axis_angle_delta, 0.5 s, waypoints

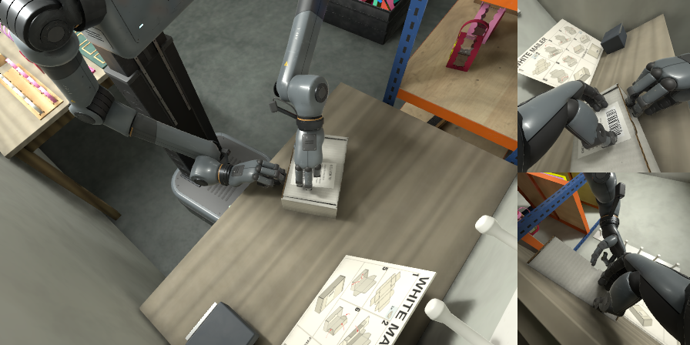R 453 -95 39, 79 30 -54, 50 19 84, 24, tips 16 26 124, 25 67 124, 6 66 125, -13 40 67. L 517 -61 90, 0 -1 -100, -51 86 -1, 52, tips 17 -14 124, 27 -80 125, 6 -84 125, -13 -40 66. Base. Camera 741 -409 869, -37 32 -87, 82 55 -15

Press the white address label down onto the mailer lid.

right position: 0.1 0.0 0.0; rotation: -0.15 0.98 -0.14 0.1; gripper: 2.5; thumb: 0.0 0.0 0.0; index: 0.0 0.0 0.0; middle: 0.0 0.3 0.0; ring: 0.0 0.0 -0.1
left position: -0.6 0.1 -0.3; rotation: 0.47 0.88 0.04 0.7; gripper: 4.8; thumb: 0.0 0.0 0.0; index: 0.0 0.0 0.0; middle: 0.0 1.0 -0.1; ring: 0.0 0.0 0.0
base: 0.0 0.0 0.0
